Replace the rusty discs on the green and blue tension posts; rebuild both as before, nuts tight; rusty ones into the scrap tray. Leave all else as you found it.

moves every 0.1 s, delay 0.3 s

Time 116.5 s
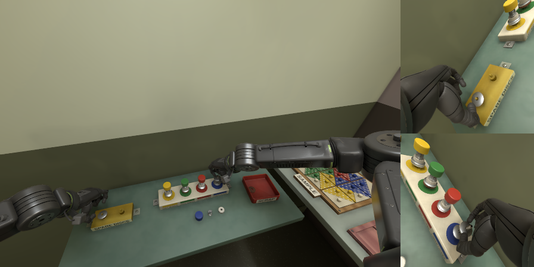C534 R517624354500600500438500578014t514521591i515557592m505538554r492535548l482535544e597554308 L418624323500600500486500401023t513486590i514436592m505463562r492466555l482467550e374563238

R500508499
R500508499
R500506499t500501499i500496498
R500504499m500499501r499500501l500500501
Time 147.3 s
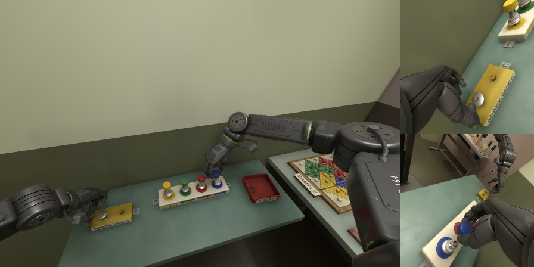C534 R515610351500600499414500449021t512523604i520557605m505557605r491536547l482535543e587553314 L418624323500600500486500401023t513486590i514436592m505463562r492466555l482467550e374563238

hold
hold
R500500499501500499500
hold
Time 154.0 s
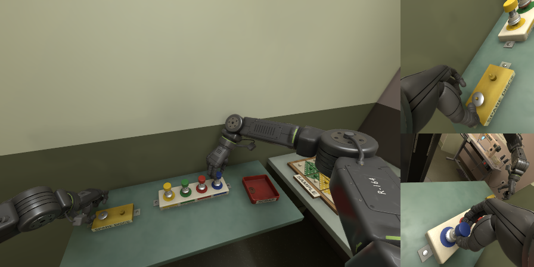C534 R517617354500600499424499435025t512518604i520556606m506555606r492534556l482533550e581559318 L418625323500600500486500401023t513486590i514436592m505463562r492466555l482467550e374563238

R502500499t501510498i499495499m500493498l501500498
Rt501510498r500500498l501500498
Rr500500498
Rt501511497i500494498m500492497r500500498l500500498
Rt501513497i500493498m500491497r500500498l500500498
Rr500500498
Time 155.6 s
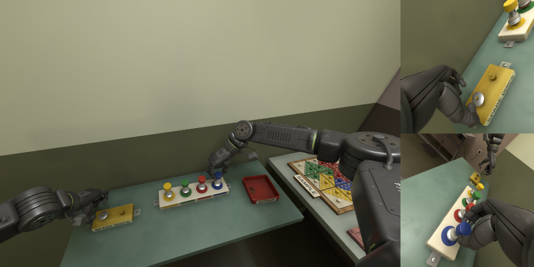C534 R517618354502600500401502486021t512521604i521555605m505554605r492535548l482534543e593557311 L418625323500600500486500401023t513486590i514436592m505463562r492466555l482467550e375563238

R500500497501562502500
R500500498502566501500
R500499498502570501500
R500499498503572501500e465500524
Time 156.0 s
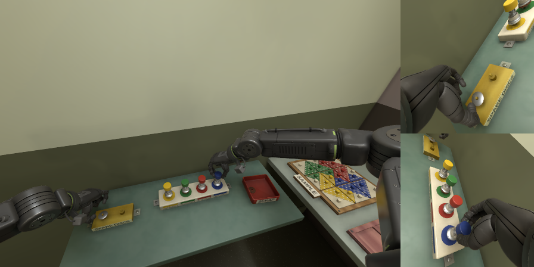C534 R517617354502600499417503555021t513522604i521556605m505554605r492536547l482534543e598550307 L418625323500600500486500401023t513486590i514436592m505463562r492466555l482467550e375563238

R499500498502573501500e449483529
R499500498502572500500e430463530
R499500498501572499500e417444524
R500499499501569498500e412443515
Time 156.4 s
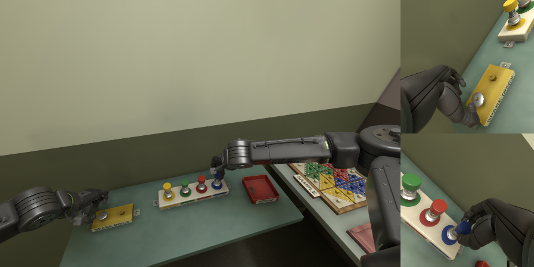C534 R517617354501600498477502597020t513522604i521556605m505555605r492536547l482534543e593552311 L418625322500600500486500401023t513486590i514436592m505463562r492466555l482467550e374563238

R501498499502560497500e423456507
R500498499502545498500t500507498i498495498m500493498l500501500e441471501
Rt500502500i500499500m500499500l500501500e463482499
R500499499501507499500t500499500i500501500m500501500l500499500
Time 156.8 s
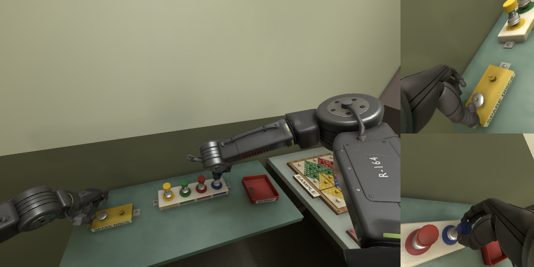C534 R517618354498600498554503584020t513523604i521556605m505555605r492536547l482534543e570537319 L418625323500600500486500401023t513486590i514436592m505463562r492466555l482467550e374563238

R501499499500492500500t500499500i500501500m500501500l500499500e495491497
R501499499500478500500t500498500i500502500m500502500
R501499500500460500500t500498500i500502500m500502500
R501500499500444500500t500497500i500503500m500503500e549504493
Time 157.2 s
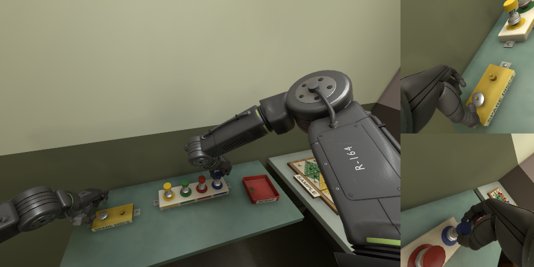C534 R517617354500600500581500559023t512521604i521557606m505556606r492536547l482535543e556529319 L418625323500600500486500401023t513486590i514436592m505463562r492466555l482467550e375563238

R500500498500433501500t500498500e571523491
R501500498500429501500i500502500m500503500r500500501l501500501e583542487
R501499499500428501500r500497503l501499504e584550480
R502498500501428501500i499501500r500498505e574551475
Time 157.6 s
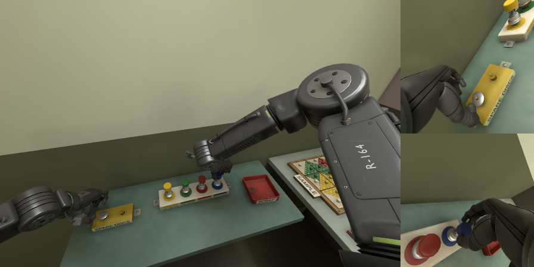C534 R517617354500600500554500584028t512519604i521560605m505559606r492536547l481534543e562527317 L418625323500600500486500401023t513486590i514436592m505463562r492466555l482467550e375563238

R503499500502430501500t501499501r500500504e557543475
R504499500502432502500r500500502
R503498501502437502500r500500502l500500501e519510488
R501497503502442503500l500500501e509514495
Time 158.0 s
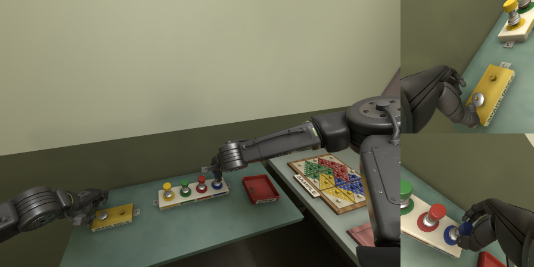C534 R516618353501600497476503597031t512518604i521562605m505562606r492533550l482533546e588540312 L418625323500600500486500401023t513486590i514436592m505463562r492466555l482467550e374563238

R500497503501444502500r500500502l500500501e501525502
R500498502500441502500l500500501
R500498500500435502500r500500502l500500501
R499498499499430503500l500500501
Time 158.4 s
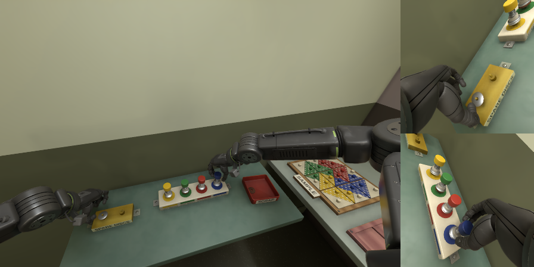C534 R517618353503600499417503556032t513517605i520562605m505562606r492534553l482533547e597547307 L418625323500600500486500401023t513486590i514436592m505463562r492466555l482467550e374563238

R498498498499431504500t500505500i500496500m501495500l500500502e459515526
R497498498499441503500t500506500i500495500m501494500
R498498498500456502500t500506500i500495500m500494500
R499498498500474501500t500506500i500494500m500493500
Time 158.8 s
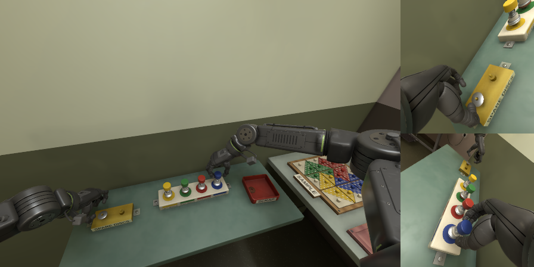C534 R518617354503600500401503490032t513517605i520562605m505562606r492534555l482533549e593556311 L418625323500600500486500401023t513486590i514436592m505463562r492466555l482467550e374563238

Rt500501499i500496500m500499499
R501499499t500507498i500498499m500497498r500500499l500500499
Rt500514496i499496498m500495497r500500498l501500498
Rt501518495i499494498m500492497r500500497
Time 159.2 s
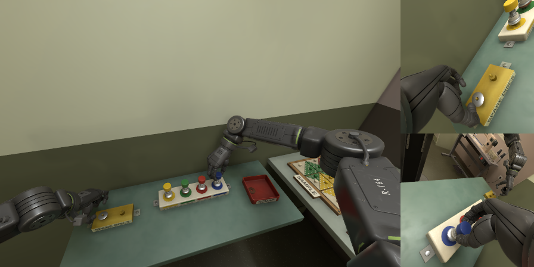C534 R517618354500600500421500438023t513521605i520557606m505556606r492534556l482533550e582559317 L418625322500600500486500401023t513486590i514436592m505463562r492466555l482467550e374563238

Ri499493498l501500498
Rr500500498l500500498
Rr500500498l500500498
R499498498r500500498l500500498
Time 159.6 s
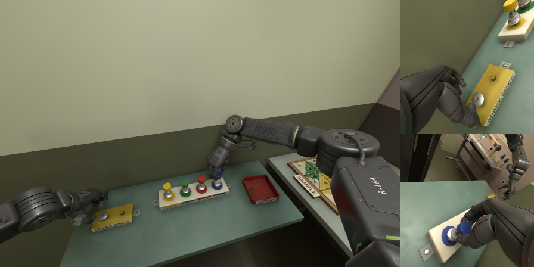C534 R517618354500600500423500436021t513522605i520556605m505556605r492534553l483533548e581559317 L418625322500600500486500401023t513486590i514436592m505463562r492466555l482467550e374563238

hold
Rr499500498l500501498
hold
Rr500500498l500501498
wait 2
R500498499500508500500r500501499l500501499
R500498499500519500500e513496494
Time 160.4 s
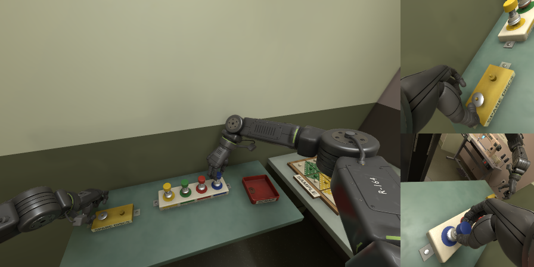C534 R517618354500600500423500436021t513522605i520556605m506555605r492533549l482534544e581559317 L418625322500600500486500401023t513486590i514436592m505463562r492466555l482467550e374563237

R500498499500537500500
R500498499500553500500
R500499499501563500500r499501499e537485477 Le501500503
R500499499501567500500
R500499498501565501500
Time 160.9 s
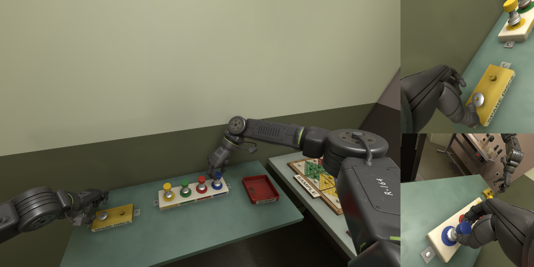C534 R517618354501600500413501451021t513522605i520556605m506555605r492534548l482535543e585558315 L418625322500600500486500401023t513486590i514436592m505463562r492466555l482467550e374563237

R500498498500561502500e514482488
R500499497500558502500e510496492
R499499498500560502500
R499498499501564501500
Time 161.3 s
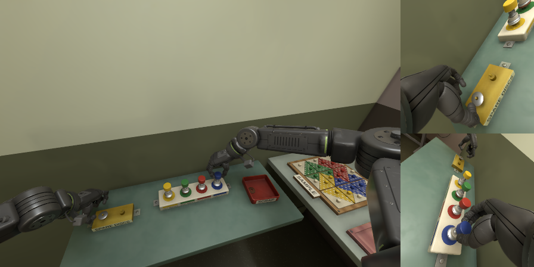C534 R517618354503600500402503521021t513522605i520556605m506556605r491535547l482535543e596552309 L418625323500600500486500401023t513486590i514436592m505463562r492466555l482467550e374563238

R499498500502569501500
R499498500503572501500e467501523
R499498499502573500500e451486529
R499498499502573499500e434467531
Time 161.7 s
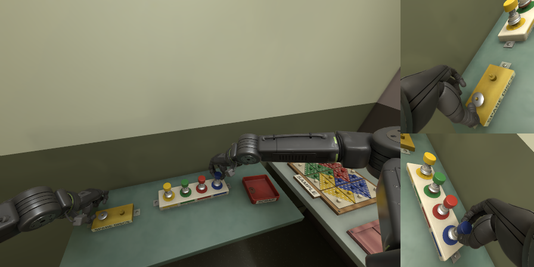C534 R517618353502600498437503577021t512523604i520556605m506557605r491535547l482535543e597551307 L418625322500600500486500401023t513486590i514436592m505463562r492466555l482467550e374563238

R500499499501572498500e420447526
R501498499501571497500e412441517
R501497500501563497500t505514496m499489497r500501500e419451508
R501497500502551497500t504511497i499493498m499491497e435467502
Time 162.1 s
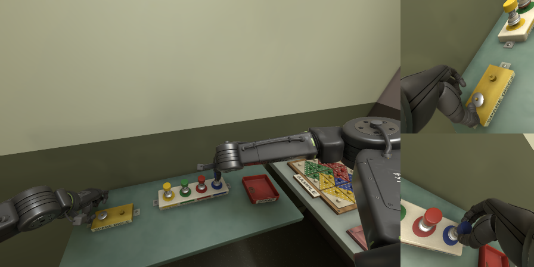C534 R516618353499600498512502599021t511523604i520556605m506557605r491535547l482535543e585548315 L418625323500600500486500401023t513486590i514436592m505463562r492466555l482467550e374563238

R501497499501531498500t500504499i499497499m500497499e458480499
R501498499500512499500t498500500i500501500m501501500r500499500e477487498
R501498499500496500500t498500500m501502500
R501498499500483500500t499499500i500502500m500502500
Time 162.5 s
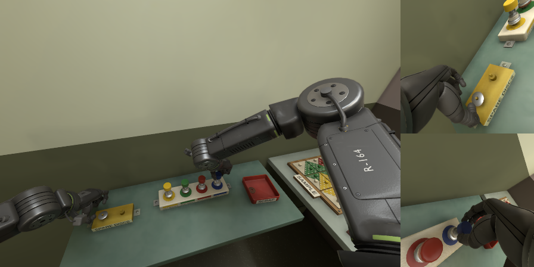C534 R517617354499600499574501567021t513523604i520557605m505557606r491536547l482535543e560532319 L418625323500600500486500401023t513486590i514436592m505463562r492466555l482467550e375563238

R501498499500465500500t500498500i500502500m500503500e517490494
R501500499499448500500t500496500i500504500m500505500e539499493
R501500498499436500500i500502500m500503500e564517492
R501500498500430500500t500497500r500500501l500500501e581537489
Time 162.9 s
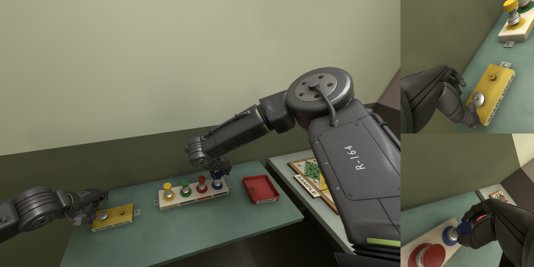C534 R517617354500600500577500564025t511521605i520558605m506559606r491535547l482535543e556528318 L418625322500600500486500401023t513486590i514436592m505463562r492466555l482467550e375563238

R501499498501428501500t501498500m500499500r500501504l501497502e586548482
R502499499501428501500i500501500r500500504l500499503e578551476
R503499500501430501500l501498504e564547474
R503499500501432501500r500498503l500500505
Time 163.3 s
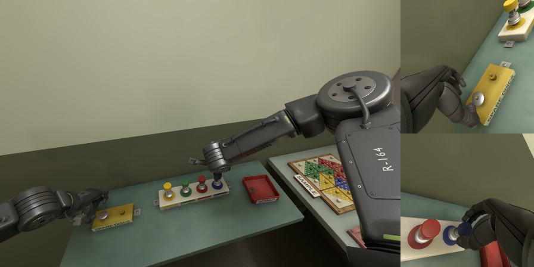C534 R517617354500600498523502597032t511518605i520561605m506563606r491535547l482535543e573531316 L418625323500600500486500401023t513486590i514436592m505463562r492466555l482467550e375563238

R503498502502436502500r500499503
R502498502502441503500r500499503e512513493
R501497503502444503500e504525500
R500498502500441503500
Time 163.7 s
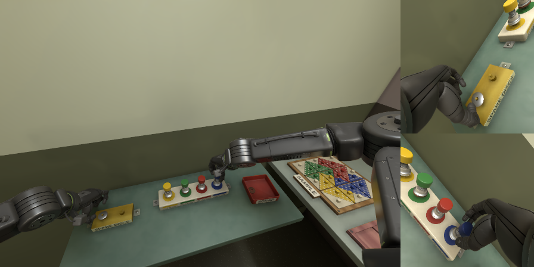C534 R516618353502600497446504584033t512517605i520562605m506562606r492534552l482533548e594545309 L418625323500600500486500401023t513486590i514436592m505463562r492466555l482467550e374563238

R500498501500436503500
R499498499500431503500
R498498498500430503500t501503500i499498500m500497499e462516525
R498497498499438503500t501506500i499495500m500494499
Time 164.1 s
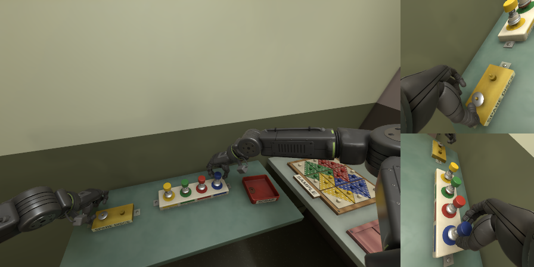C534 R517618354503600499405503533033t512517605i520562605m506562606r492533555l482533550e597551308 L418625323500600500486500401023t513486590i514436592m505463562r492466555l482467550e374563238

R498497498499451502500i500495500
R499497499500468501500t500505500i500495500m500495500
Rt500500499i500495500m500496500
Ri500495500m500498500
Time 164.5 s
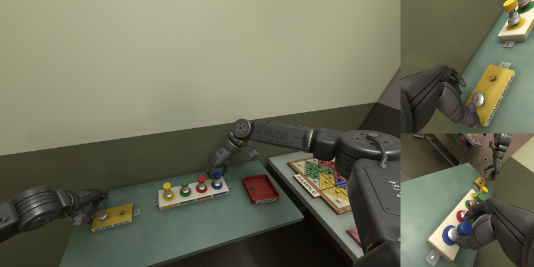C534 R517617354501600500409501459028t513519605i520560605m506559605r492533555l482533550e587557314 L418625323500600500486500401023t513486590i514436592m505463562r492466555l482467550e374563238

Rt500507498i500498499
R501500499t500514497i499497498m500497498r500501499l501500499
R501500499500500500500t501516497i499495499m500495498r500500497l501500498
R500500499500505500500i499494499
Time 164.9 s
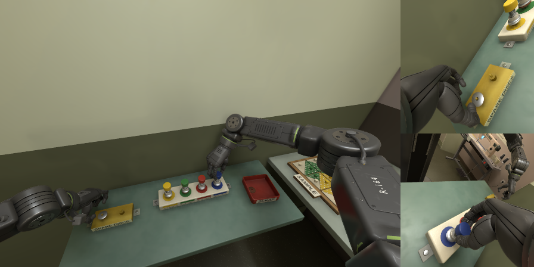C534 R517616354500600500423500436024t513519605i520556606m506555605r492533555l482533550e581558317 L418625322500600500486500401023t513486590i514436592m505463562r492466555l482467550e374563238

R500499498500516500500r500500498l500500498e510496496
R500500498500531500500t501515496i499493498m499494498r500500498l500500498
R501500499500548500500t501516496r500500498
R501500499500561500500r500500498l500500498e537487478 Le500500501
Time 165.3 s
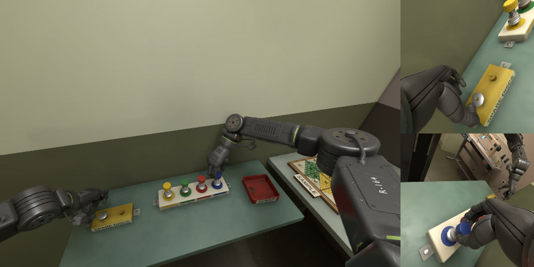C534 R517617354500600500423500436021t513522604i520556606m506555605r492533553l482533548e581558317 L418625322500600500486500401023t513486590i514436592m505463562r492466555l482467550e374563238

R501500499500567500500t502516496r500500498
R500500499501567501500
R500500498501563501500t502514496i499492498m500493497r500501498l500501498
R499500497500558502500e511493491
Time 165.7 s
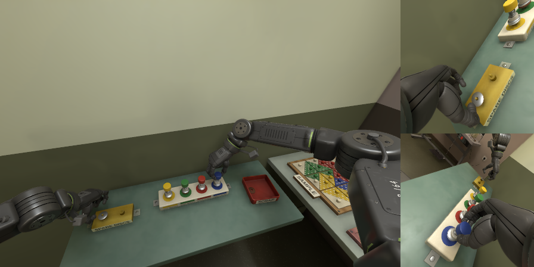C534 R517617354501600500403501477021t512522605i520556605m505555605r492533550l482533546e591556312 L418625323500600500486500401023t513486590i514436592m505463562r492466555l482467550e374563238

R499500497500558502500
R500500499501562501500
R500499500502567501500
R499499500503571500500t505513496m500491497r500501499l500501499e472504521
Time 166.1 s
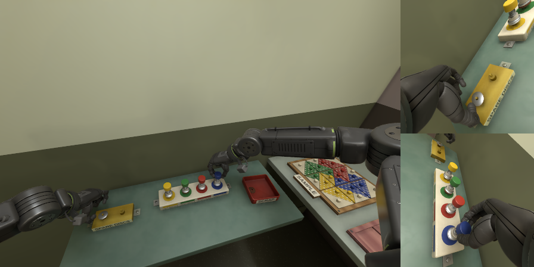C534 R517617354502600499412502548020t512523604i520556605m505556605r492534548l482534544e598549307 L418625323500600500486500401023t513486590i514436592m505463562r492466555l482467550e374563238

R499499500503573500500e456492528
R499499500502573499500e440475531
R499500499501572499500e424455528
R500499499501572498500e411444521
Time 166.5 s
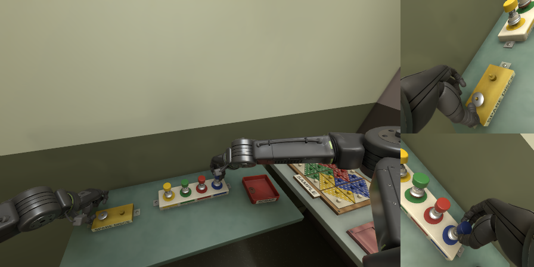C534 R517618354500600497466502594020t512524604i521556605m505557605r492534548l482535543e595552310 L418625323500600500486500401023t513486590i514436592m505463562r492466555l482467550e374563238

R501498500502566497500e415447511
R501498500502555497500t503511497i498491497r499501500e428462504
R501498500502536497500t501505499i499496499m500496499r500501500e450476500
R501498500501517498500t499500500i500500501m500501500r500499500e470485498
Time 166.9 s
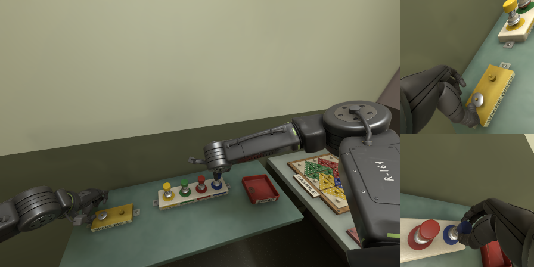C534 R516618354498600498544503590020t512524604i521557605m505557605r492535547l481535542e574540318 L418625323500600500486500401023t513486590i514436592m505463562r492466555l482467550e374563238

R501498499500499499500t499499500i500501500r500499500
R501499499500487499500t500499500i500502500m500502500
R501499500500471500500t500499500m500502500e513491495
R501500499500453500500t500497500i500503500m500503500e531495494
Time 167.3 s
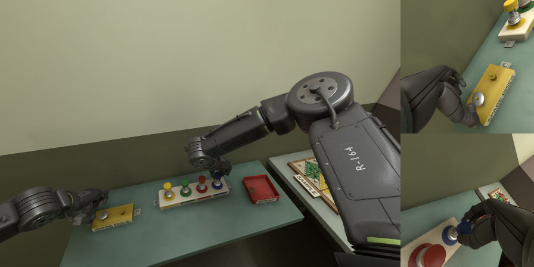C534 R517617354500600500581500559022t513523604i521557606m504557605r492535547l481535542e556530319 L418625323500600500486500401023t513486590i514436592m505463562r492466555l482467550e375563238

R501500499499439500500m500503500e557510493
R501500498499431500500m500501500e577530490
R501499498500428501500t500498500i500502500r500500502l500500501e585545484
R501499499501428501500r500499503l501498504e583550477
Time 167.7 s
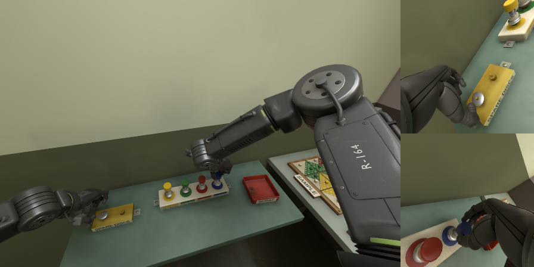C534 R517617354500600500562500578027t512521604i521560606m504560605r492535547l481535542e560527317 L418625323500600500486500401023t513486590i514436592m505463562r492466555l482467550e375563238

R502498500502429501500t500498500i499500499m501500500r500499506l500499503e569549474
R503498501502431501500l501499504e548534477
R504498501501434502500l500499503
R502498502501439502500r500500502l501499502e515511491
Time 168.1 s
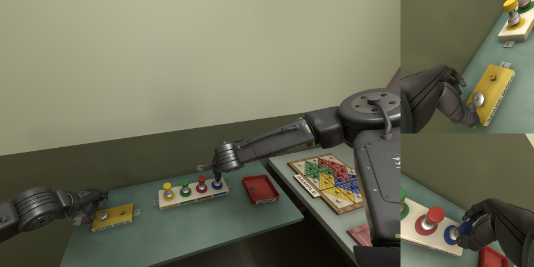C534 R516618353501600497488503599031t512518604i521562606m504561605r492534549l482535544e584538313 L418625323500600500486500401023t513486590i514436592m505463562r492466555l482467550e374563238

R500497503502443503500l500500501e508522497
R500497503501443503500l500500501
R500498501500438503500r500500501l500500501
R500498500500433503500l500500501
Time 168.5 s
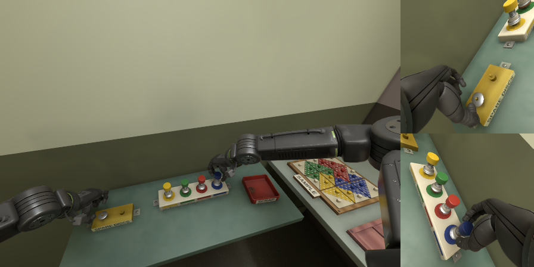C534 R517618353503600498423504564032t512517604i520562605m505562605r492534553l482533548e596546308 L418625323500600500486500401023t513486590i514436592m505463562r492466555l482467550e374563238

R498498498500429503500i500501500r500500501l500500501e464520524
R498498498499435503500t500504500i500497500m500496500
R498498498499446503500e460506522
R499498498499463502500t500504500i500496500m500496500
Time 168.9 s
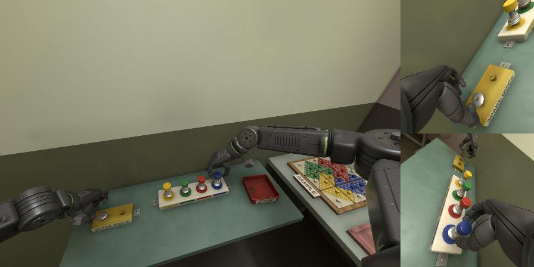C534 R517618354503600500400503502032t512517604i520562605m505562605r492533555l482533549e594555310 L418625323500600500486500401023t513486590i514436592m505463562r492466555l482467550e374563238

Rt500504500i500497500m500496500
R500499499501491500500t500499500i500497500m500496500
Ri500497500m500495500
R500499499i500497500m500501500
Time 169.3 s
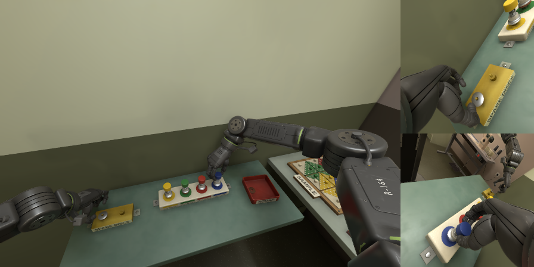C534 R517617354500600499419499441026t512520604i520559605m505558605r492533555l482533550e583558316 L418625322500600500486500401023t513486590i514436592m505463562r492466555l482467550e374563238

Ri500496500
R501500499500503499500t500505499i499500500m500497499
R501500499500513499500t501510498i500498499m500494498r500501498l501500499
R501500499500526500500t501507499m500495499r500500497l501500498
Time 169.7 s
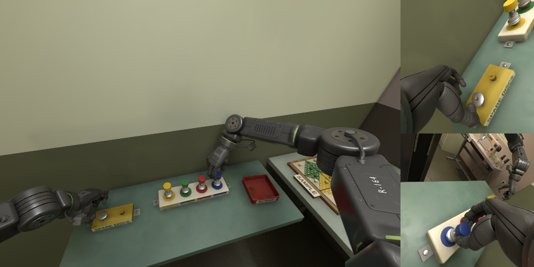C534 R517617354500600500424500435024t512518604i520556605m506555606r492533555l482533550e581558317 L418625323500600500486500401023t513486590i514436592m505463562r492466555l482467550e374563238

R501500499500543500500t501508499i500497499e531494484
R501499499500557500500t501509498i499496499m499495498r500500498l500500498
R501499499501566500500t501510498m499494498r500500498l500500498
R501500499501568500500t502512497i499494498m499493497r500500498e529477479
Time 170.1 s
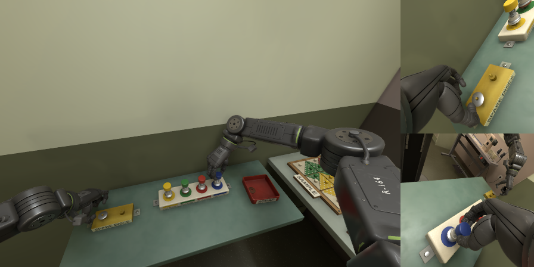C534 R517617354501600500417500445022t512520604i520555605m506555605r492534554l482533549e584558316 L418625322500600500486500401023t513486590i514436592m505463562r492466555l482467550e374563238

R501499498501564502500t502513497i499493498m500492497r500500498l501501498
R500499497501560503500r500500498e513487489
R500499497500558502500t501512497r500500498l500500498e508501494
R500499498501561502500r500501498l500500498
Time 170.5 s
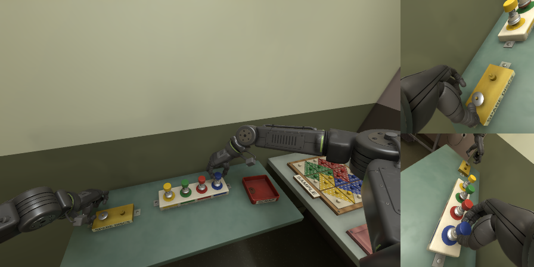C534 R517618354503600500401503510021t512522604i520556605m505555605r492534551l482533546e595553310 L418626323500600500486500401023t513486590i514436592m505463562r492466555l482467550e374563238

R500499499502566501500
R499499499503570501500e474505519
R499499499503572501500m500490496r499501499l500501499e460494526
R499499499502573500500e446478530
